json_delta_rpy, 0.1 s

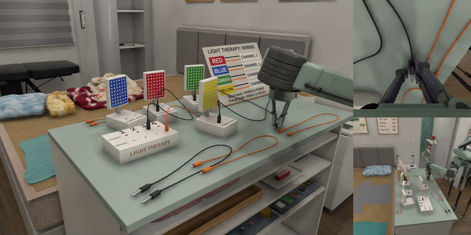R 615 -31 865, -1 4 -100, -95 -30 0, 12. Base. Camera 51 897 1272, 74 -57 -36, -61 -80 1

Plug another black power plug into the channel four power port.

{"arm": {"position": {"x": 2.2, "y": -0.1, "z": 21.0}, "rotation": {"roll": -1.8, "pitch": -0.5, "yaw": 1.3}, "grip": 0.00}}
